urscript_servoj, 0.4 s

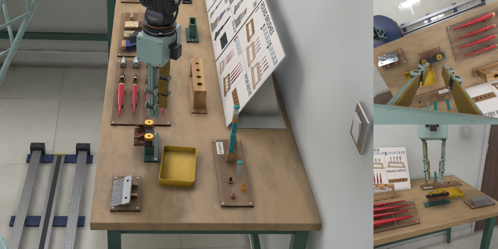R joints 40 34 107 0 38 78, 591 -470 151, 0 0 -100, 88 -47 1, 46. Torso joints 109. Base. Camera -917 -412 1136, 82 -8 -57, -6 -100 5
servoj([0.6971, 0.5957, 1.8734, -0.0024, 0.6666, 1.3661])
rq_move(189)
set_torso([0.109])
set_base([0.000, 0.000, 0.0000])

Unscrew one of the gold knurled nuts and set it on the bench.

servoj([0.7066, 0.5690, 1.9602, 0.0000, 0.6160, 2.0065])
